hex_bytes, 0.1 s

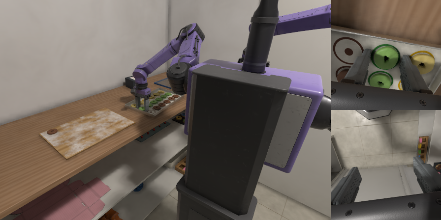R 384 267 831, 0 100 0, -82 0 57, 94. L -128 516 1028, 0 100 0, -83 0 56, 54. Base. Camera 534, 1 46 89, 100 -2 0

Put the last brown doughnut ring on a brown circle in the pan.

80080080080080080000085782478B8008008006E4800800800
